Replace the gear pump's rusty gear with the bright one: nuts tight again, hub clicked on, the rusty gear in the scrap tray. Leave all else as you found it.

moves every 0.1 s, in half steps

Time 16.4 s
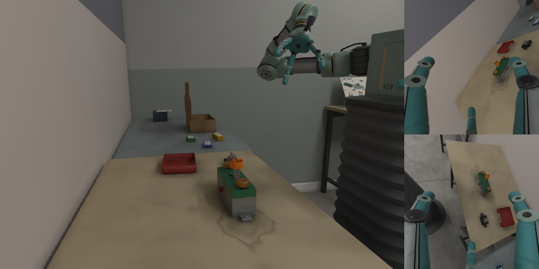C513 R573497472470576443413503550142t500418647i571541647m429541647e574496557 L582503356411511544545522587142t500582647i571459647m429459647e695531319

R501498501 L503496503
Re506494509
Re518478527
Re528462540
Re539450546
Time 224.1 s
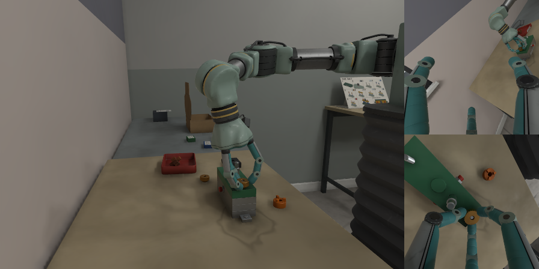C513 R521562395524597499546488412024t500480646i518509646m483510646e542492456 L568503303411511544545521587142t500582647i571459647m429459647e680531266

hold
hold
Rt500510496i485495493m513491493
R501496501500496500500t500502499i497498499m504498499
R501498501500484503500t500499500i501500500m500501500
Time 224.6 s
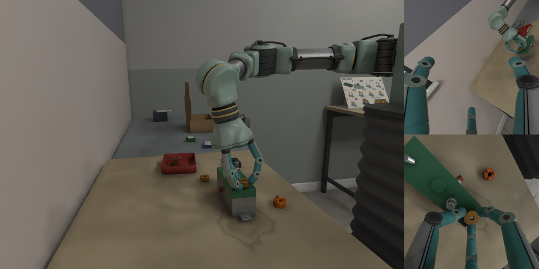C513 R521562395524597499547488412026t500479646i518510647m482510647e542492456 L568503303411511544545521587142t500582647i571459647m429459647e680531266

R503498500500466506500t500498500i502501500m499501500
R504498501497428514500t500497500i503502500m497502500
R506498500494390520500t500496500i503502500m497502500
R507498501489362523500
R507498501486350523500t500497500
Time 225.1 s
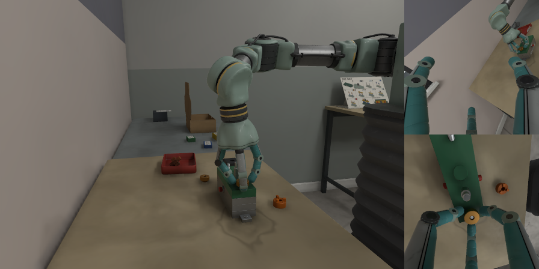C513 R521562395511599507589493456034t500474646i522513647m478512647e542488454 L568503303411511544545521587142t500582647i571459647m429459647e680531266

R507498504481352518500t500499500i501500500m498501500
R506498506480366514500i501500500
R504498507484404510500m499501500
Rt500499500i501501500
hold
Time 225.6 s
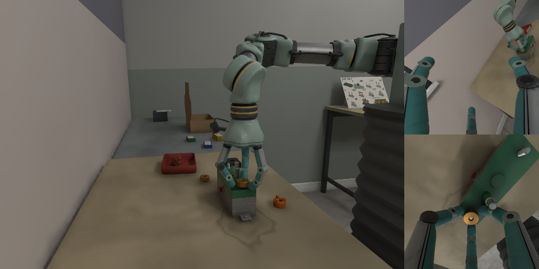C513 R521562396500600500596500527037t500473646i523513647m477513647e543485460 L568503304411511544545521587142t500582647i571459647m429459647e680531266

hold
hold
R501496501
Rt500504500i495497500m505498500
hold
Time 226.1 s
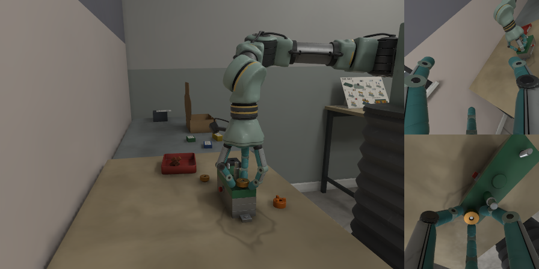C513 R521562396500600500596500528033t500475646i521512647m479512647e543485461 L568503303411511544545521587142t500582647i571459647m429459647e680531266

Rt500504500i495497500m505497500
Rt500504501i495497500m505497500
Rt500504501i495497500m500499500
Rt500501500i498499499m502499499
Rt500510495i486492492m514491492
Rt500518491i476487485m524486486
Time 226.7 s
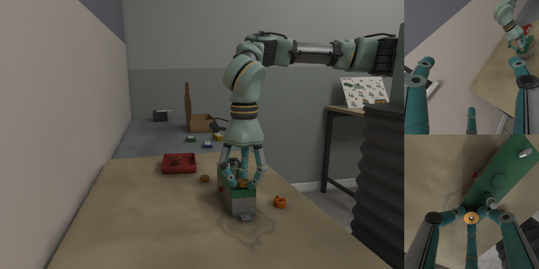C513 R521562396500600500596500528026t500479647i518510647m482511647e543485461 L568503303411511544545521587142t500582647i571459647m429459647e680531266

R501498501500508500500t500518491i476486485m525486485
R501498501500522500500t500519490i475486484m525485484
R501496501500538500500t500521489i472485481m527483482
R503496503500554500500t500521488i471485480m527482481
R503496503500564500500t500523486i468484477m529480478
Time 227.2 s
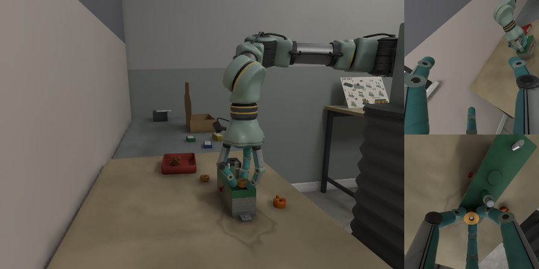C513 R521562396500600500599500512023t500480646i518508646m484512646e543485461 L568503303411511544545521587142t500582647i571459647m429459647e680531266

R503496503500570500500t500524486i467485477m529479477
R501496501500570500500t500521489i469487480m526479481
R501496501500566500500t500524487i467485477m527477478
R503496503499552501500t500521489i469487480m524478481
R501496504499534501500t500522487i466488478m525476479
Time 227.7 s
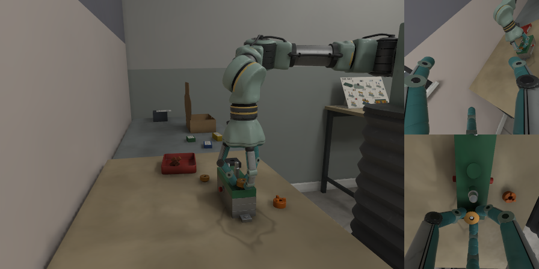C513 R521562395500600500594500467023t500480645i519506646m487513646e543487461 L568503303411511544545521587142t500582647i571459647m429459647e680531266

Rt500524486i464490476m525475478
R501496504500506500500t500524487i464491477
Rm524473478
Ri463492477
R503496503500504500500
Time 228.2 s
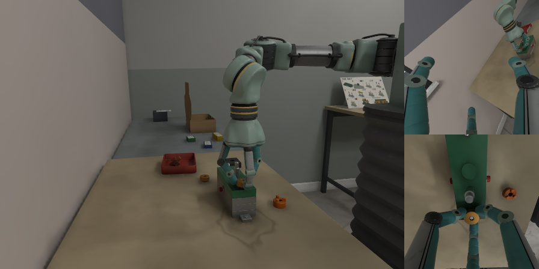C513 R521562395500600500592500461023t500481645i519506646m486513646e543488461 L568503303411511544545521587142t500582647i571459647m429459647e680531266

R503496503500516500500
R503496503500530500500i463493477m524472478
R503496503500540500500
R503496503500540500500t501523487i462494476m523471477
R503496503500530500500
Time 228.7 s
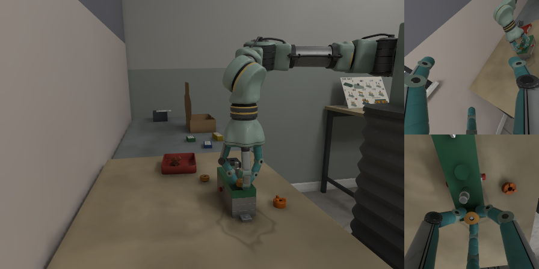C513 R521562395500600500584500446022t500481645i518506646m486513646e543489461 L568503303411511544545521587142t500582647i571459647m429459647e680531266

Rt501523487m523470477
hold
hold
Rt501524487i462495477m522469477
hold
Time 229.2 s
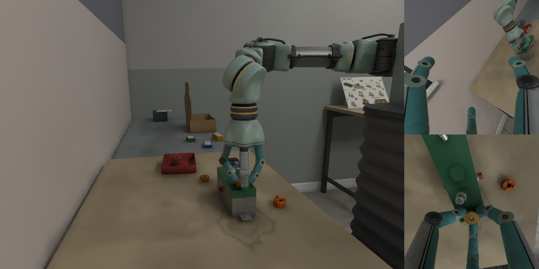C513 R521562395500600500580500441022t500480645i518507646m486512646e543489461 L568503303411511544545521587142t500582647i571459647m429459647e680531266

hold
Rt501518491i471491483m521477483
Rt500507497i490497496m507492496
Rt500499500i501500500m500501500
Rt500498500i502501500m499501500
Rt500497500i502502500m497501500
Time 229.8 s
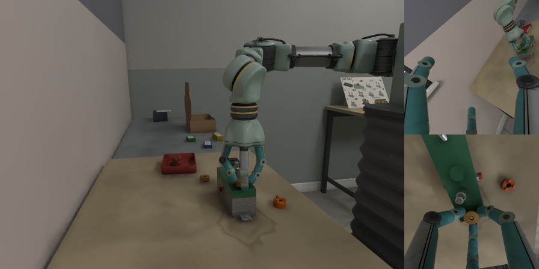C513 R522562395500600500580500440027t500478646i519509647m484514647e543489461 L568503303411511544545521587142t500582647i571459647m429459647e680531266

Rt500497500i503502500m497501500
hold
Ri503502500m497501500
Rt500499500i502502500m496500500
Rt500499500
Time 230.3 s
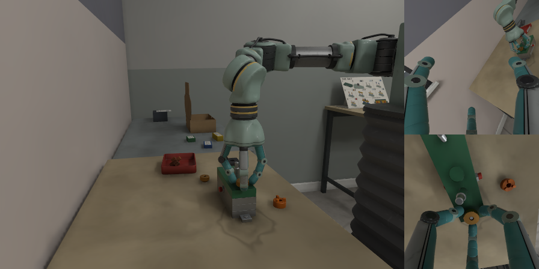C513 R521562395500600500580500440035t500475646i523512647m479514647e543489461 L568503303411511544545521587142t500582647i571459647m429459647e680531266

Rt500499500
R501496501m498499500
R501492501t500499501
R501478501
R501460504i500501500
R499438510499494501500
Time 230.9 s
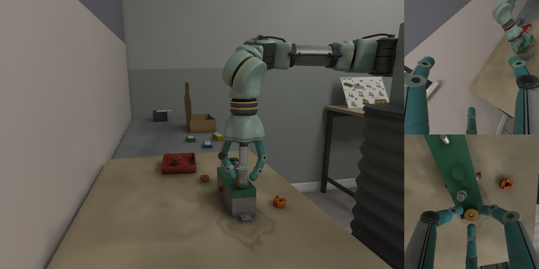C513 R521559395500600500580500440038t500473647i523513647m477513647e543487461 L568503303411511544545521587142t500582647i571459647m429459647e680531266

R494426520500484500500
R484432541500460500500
R475450563500436500500
R467474586500416500500
R461488597500402500500
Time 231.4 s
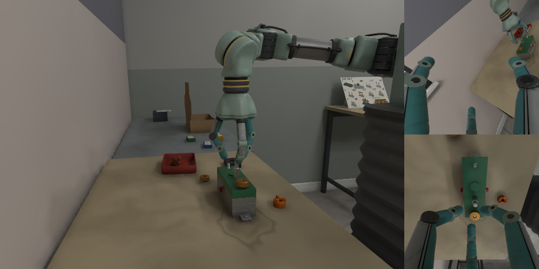C513 R517549405500600500596500471038t500473647i523514647m477513647e545479468 L568503303411511544545521587142t500582647i571459647m429459647e680531266

R458494603500396500500
R457496604500392500500
R457496604500392500500
R457496604500390500500
R457498604500390500500
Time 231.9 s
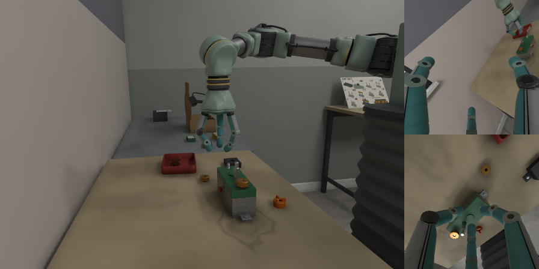C513 R508548426500600500590500543038t500473647i523514647m476513647e549476481 L568503303411511544545521587142t500582647i571459647m429459647e680531266

R457498604500392500500
R458504600500396500500
R463516593500402500500
R471538573500422500500
R481562552500444500500
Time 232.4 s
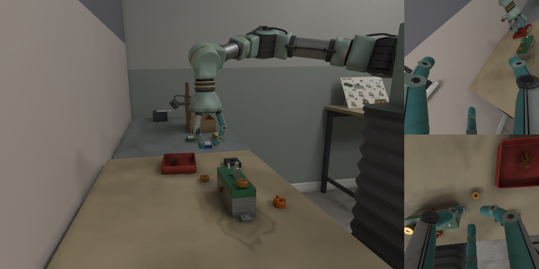C513 R500552444500600500545500589038t500473647i523514647m477513647e552477489 L568503303411511544545521587142t500582647i571459647m429459647e680531266

R490582530
R497590514
R500582506
R503568503500498503500
R503542503
